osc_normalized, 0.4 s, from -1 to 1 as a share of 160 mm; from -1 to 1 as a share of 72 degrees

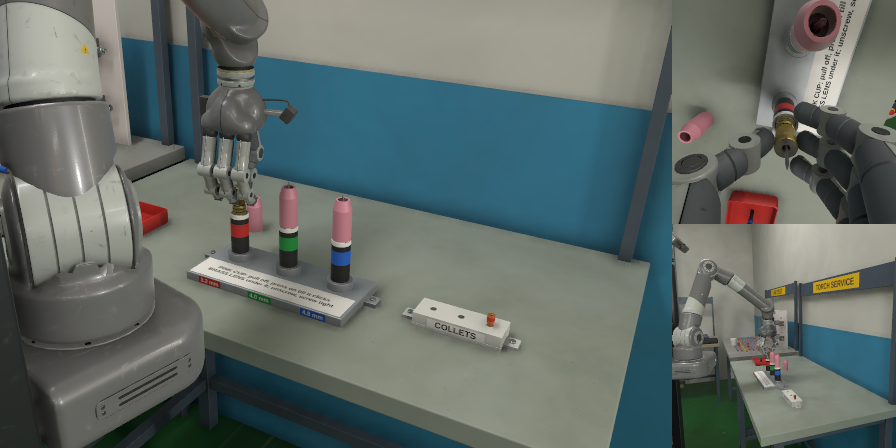R 470 210 149, 0 0 -100, -93 -36 0, 20, tips 0 -22 176, 30 18 178, 0 22 178, -30 18 178. Camera -243 -601 570, 70 58 -41, 65 -76 3

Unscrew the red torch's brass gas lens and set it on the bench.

[0.007, 0.012, -0.001, 0.003, 0.001, 0.186, 0.99, 0.000, 0.216, -0.109, 0.000, -0.116, -0.049, 0.000, -0.135, -0.054, 0.000, -0.116, -0.050]
